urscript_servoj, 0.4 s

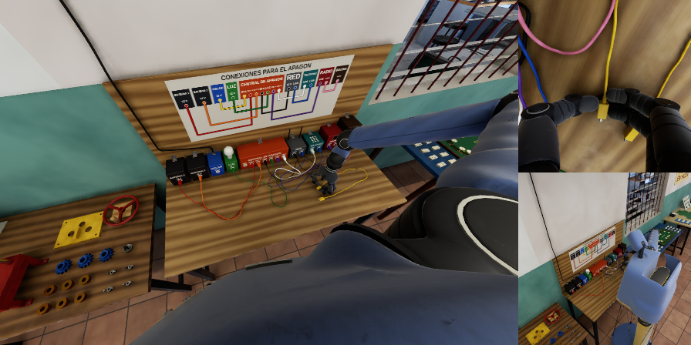R joints 79 75 -122 110 -50 -15 -81, 490 -545 1, -1 3 -100, -93 -36 0, 11, tips 0 -20 158, 15 11 159, -15 16 160. Torso joints 873. Base. Head -20 54. Camera 122 -34 879, 55 -20 -81, -34 -94 0
servoj([1.3868, 1.3128, -2.1210, 1.9268, -0.8811, -0.2557, -1.4148])
rq_move(237)
set_thumb([0.000, -0.020, 0.158])
set_index([0.015, 0.011, 0.159])
set_middle([-0.015, 0.016, 0.160])
set_torso([0.873])
set_base([0.000, 0.000, 0.0000])
set_head([-0.3492, 0.9438])

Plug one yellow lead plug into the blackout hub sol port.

servoj([1.3821, 1.3108, -2.1223, 1.9222, -0.8715, -0.2523, -1.4196])
rq_move(238)
set_thumb([0.000, -0.021, 0.158])
set_index([0.015, 0.006, 0.160])
set_middle([-0.015, 0.017, 0.160])
set_base([0.000, 0.000, 0.0004])
